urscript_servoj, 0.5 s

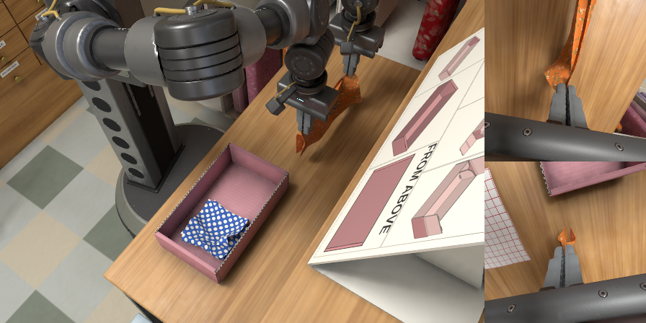R joints 116 18 -116 110 -65 18 103, 489 -137 137, 0 0 -100, -97 23 0, 3. L joints 112 5 -113 91 -69 21 73, 532 58 135, 0 0 -100, -98 22 0, 2. Torso joints 627. Base. Camera 647 -710 887, -27 49 -83, 92 38 -8
servoj([2.0247, 0.3079, -2.0228, 1.9138, -1.1389, 0.3069, 1.8020]) # right
rq_move(249) # right
servoj([1.9510, 0.0918, -1.9680, 1.5896, -1.2058, 0.3673, 1.2699]) # left
rq_move(250) # left
set_torso([0.627])
set_base([0.000, 0.000, 0.0000])

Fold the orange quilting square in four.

servoj([2.0305, 0.3052, -2.0249, 1.8886, -1.1436, 0.3232, 1.7724]) # right
rq_move(255) # right
servoj([1.9567, 0.0820, -1.9716, 1.5577, -1.2113, 0.3833, 1.2481]) # left
rq_move(255) # left
